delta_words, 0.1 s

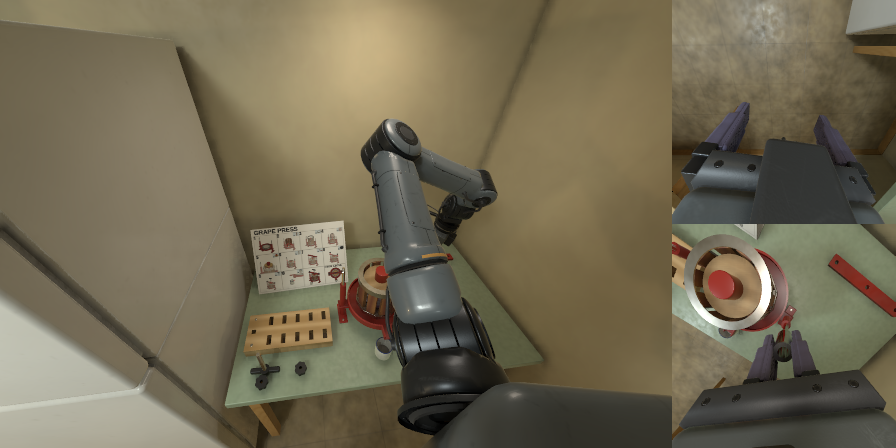R 317 549 569, -16 98 13, 62 0 78, 23. L -202 772 -231, 0 100 0, 8 0 100, 94. Base. Head -85 37. Camera 1624, 0 60 80, 100 0 0

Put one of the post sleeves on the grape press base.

R left 1 down 5 away 1 tipaway 0 close 23 L right 0 E500500
